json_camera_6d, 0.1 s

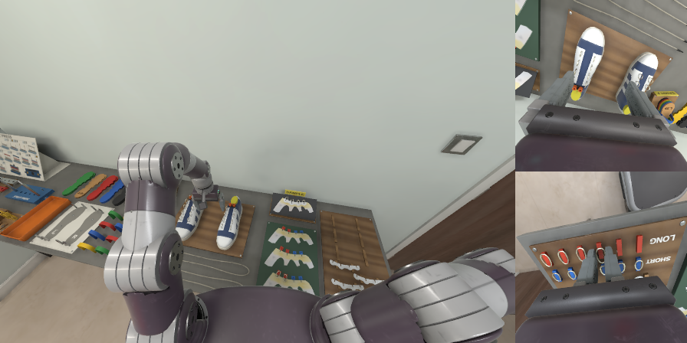R 427 553 652, 0 72 69, -98 -14 14, 18. L -203 156 751, 0 72 69, -100 -1 2, 94. Base. Camera 882, 0 -72 -69
{"right": {"position": [0.427, 0.553, 0.652], "rotation": [-0.200, 0.675, -0.710, -0.980, -0.140, 0.143], "gripper": 0.018}, "left": {"position": [-0.203, 0.156, 0.751], "rotation": [-0.021, 0.690, -0.724, -1.000, -0.015, 0.016], "gripper": 0.094}, "base": [0.000, 0.000, 0.000]}

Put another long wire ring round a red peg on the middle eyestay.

{"right": {"position": [0.411, 0.532, 0.650], "rotation": [-0.204, 0.674, -0.710, -0.979, -0.143, 0.146], "gripper": 0.016}, "left": {"position": [-0.204, 0.156, 0.751], "rotation": [-0.022, 0.691, -0.723, -1.000, -0.014, 0.017], "gripper": 0.094}, "base": [0.000, 0.000, 0.000]}
